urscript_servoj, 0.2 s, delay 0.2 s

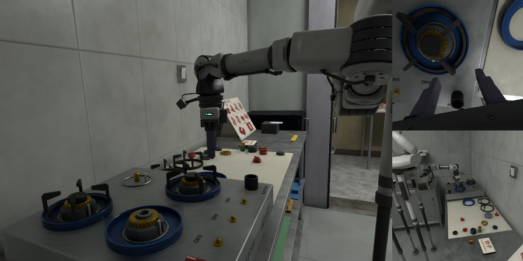R joints -93 106 84 116 74 89 -42, 602 239 194, 0 1 -100, 32 -95 -1, 58. Torso joints 684. Base. Camera 334 866 372, 44 -88 -18, -90 -44 -5
servoj([-1.6239, 1.8483, 1.4663, 2.0159, 1.2860, 1.5450, -0.7317])
rq_move(121)
set_torso([0.684])
set_base([0.000, 0.000, 0.0000])

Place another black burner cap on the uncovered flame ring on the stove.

servoj([-1.5343, 1.8711, 1.4652, 2.2273, 1.2786, 1.4693, -1.0017])
